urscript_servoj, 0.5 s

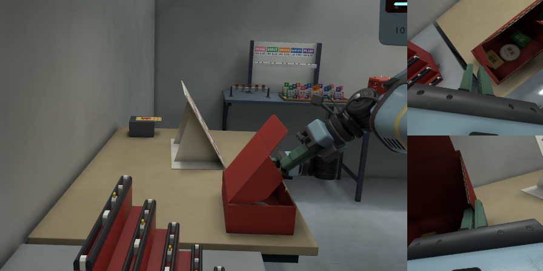R joints 86 32 -83 117 -34 -87 90, 591 -117 113, 100 -7 2, -7 -100 -3, 2. L joints 135 53 -96 126 58 -60 28, 559 158 195, 69 -29 -67, -66 -63 -41, 11. Torso joints 336. Base. Camera 790 1085 484, -4 -97 -24, -100 3 4
servoj([1.4969, 0.5619, -1.4550, 2.0439, -0.5901, -1.5106, 1.5728]) # right
rq_move(250) # right
servoj([2.3583, 0.9328, -1.6841, 2.1988, 1.0160, -1.0435, 0.4821]) # left
rq_move(229) # left
set_torso([0.336])
set_base([0.000, 0.000, 0.0000])

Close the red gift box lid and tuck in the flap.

servoj([1.4954, 0.5619, -1.4557, 2.0428, -0.5964, -1.5087, 1.5789]) # right
rq_move(254) # right
servoj([2.5479, 0.6703, -1.6476, 1.7444, 1.7157, -1.4094, -0.3041]) # left
rq_move(236) # left
set_base([0.000, 0.000, -0.0001])
